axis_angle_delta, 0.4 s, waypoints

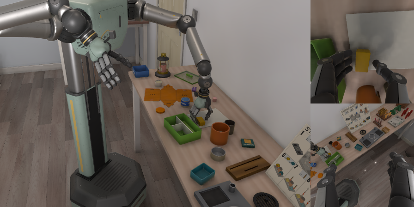R 462 -377 495, 65 20 -73, 24 -97 -5, 126, tips 0 -75 145, 23 74 147, 0 74 147, -23 74 147. L 597 165 36, -1 0 -100, 71 71 0, 50, tips 0 35 145, 23 -32 147, 0 -33 147, -23 -32 147. Base. Camera 1017 -1110 903, -42 75 -51, 87 50 1

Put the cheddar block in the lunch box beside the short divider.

right position: 0.0 0.0 0.0; rotation: 0.37 0.92 0.12 0.1
left position: 0.0 0.0 -0.1; rotation: -0.20 -0.98 -0.06 0.1; gripper: 3.9; thumb: 0.0 -0.7 0.0; index: 0.0 0.7 0.0; middle: 0.0 0.7 0.0; ring: 0.0 0.7 0.0
base: 0.0 0.0 0.0
